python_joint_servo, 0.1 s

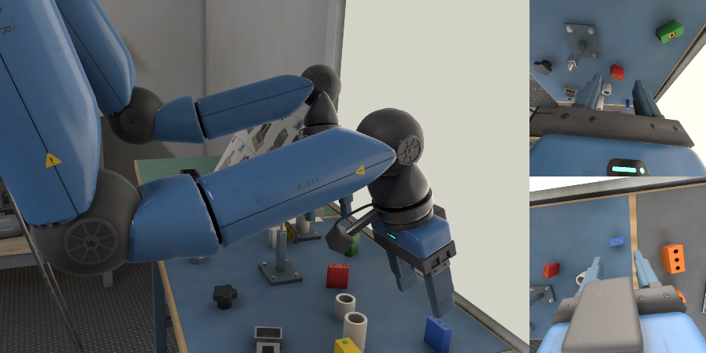R joints -2 10 97 1 -84 -3, 578 -191 97, 38 4 -92, 9 -100 0, 56. L joints -12 22 85 18 -102 -80, 556 50 118, 0 -30 -95, 99 -10 3, 56. Torso joints 735. Base. Camera 200 -627 410, 31 90 -29, 95 -32 3
right.servo_j([-0.039, 0.171, 1.695, 0.021, -1.471, -0.048])
right.gripper.move(0.056)
left.servo_j([-0.204, 0.385, 1.479, 0.308, -1.785, -1.393])
left.gripper.move(0.056)
torso.move(0.735)
base.move(0.000, 0.000, 0.000)

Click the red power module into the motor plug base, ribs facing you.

right.servo_j([-0.039, 0.170, 1.697, 0.021, -1.471, -0.048])
left.servo_j([-0.207, 0.462, 1.297, 0.379, -1.767, -1.579])
